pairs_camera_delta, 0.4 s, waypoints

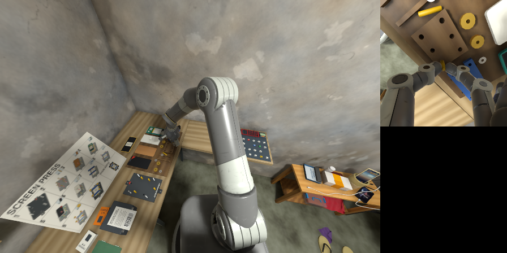R -127 117 947, -6 61 79, -62 -64 45, 4, tips 0 -15 176, 30 117 164, 0 12 178, -30 117 164. Base. Camera 831, 0 -67 -74

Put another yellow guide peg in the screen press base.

position x=-6 y=-24 z=-36 grip=-4 thumb thumb_x=+0 thumb_y=+3 thumb_z=-1 index index_x=+0 index_y=-6 index_z=+4 middle middle_x=+0 middle_y=-3 middle_z=-1 ring ring_x=+0 ring_y=-4 ring_z=+3 | base forward=+0 left=+0 turn_left=+0.0
